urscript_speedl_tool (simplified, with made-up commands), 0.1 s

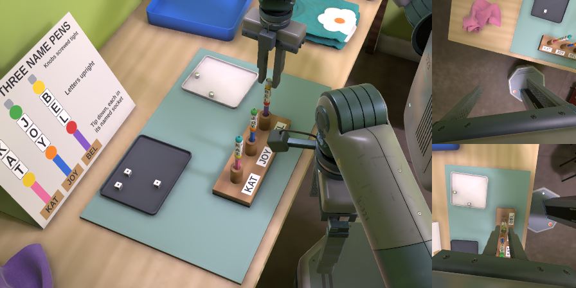R 122 902 945, 0 100 0, 88 0 -48, 23. L 165 766 467, 0 100 0, 3 0 100, 128. Base. Camera 1098, 0 77 64, 100 0 0

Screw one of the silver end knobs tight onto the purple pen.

right: speedl(in_tool([0.000, 0.000, 0.000, -0.01, -0.02, -2.12]), a=5)
right: rq_move(209)
left: speedl(in_tool([0.000, 0.000, 0.000, 0.00, 0.00, 0.00]), a=5)
left: rq_move(0)
set_base([0.000, 0.000, 0.00])
